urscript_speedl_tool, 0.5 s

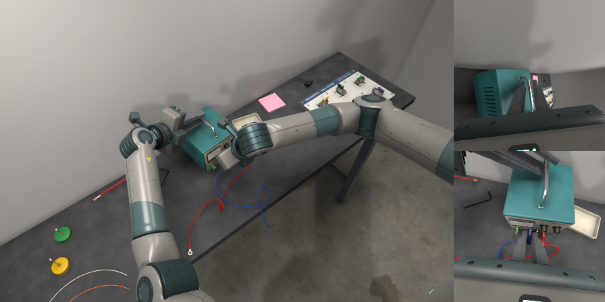R -47 802 563, -32 87 38, 77 0 64, 15. L -123 705 662, 49 45 75, 36 -88 30, 20. Camera 847, -4 80 60, 100 5 0

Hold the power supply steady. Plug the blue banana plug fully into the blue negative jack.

speedl(in_tool([0.000, 0.015, -0.091, 0.00, 0.00, 0.00]), a=5) # right
rq_move(194) # right
speedl(in_tool([0.000, 0.008, -0.082, 0.00, 0.00, 0.00]), a=5) # left
rq_move(190) # left
